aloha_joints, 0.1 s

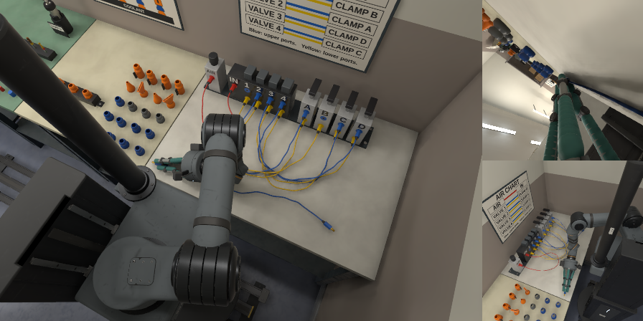R joints -24 -87 87 97 -53 -78 107, -174 308 19, -90 -14 -42, 41 6 -91, 15. Torso joints 872. Base. Camera 304 59 979, -22 35 -91, 90 43 -5
[-0.426, -1.519, 1.523, 1.699, -0.923, -1.368, 1.874, 0.11, 0.872, 0.000, 0.000, 0.000]

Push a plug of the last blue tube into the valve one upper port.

[-0.428, -1.521, 1.524, 1.698, -0.919, -1.361, 1.872, 0.00, 0.871, 0.000, 0.000, 0.000]
